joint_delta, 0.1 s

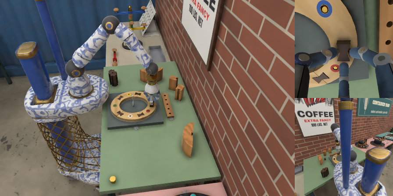R joints -12 40 -29 107 29 41 8, 505 -86 85, 0 0 -100, 74 -67 0, 25, tips 0 -21 147, 17 10 146, -17 10 147. Torso joints 584. Base. Camera 355 -1145 1068, 8 74 -67, 99 -13 -2

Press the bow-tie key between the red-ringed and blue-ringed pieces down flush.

R501500500500500500499495t500504500i497499500m503497500 B500500500
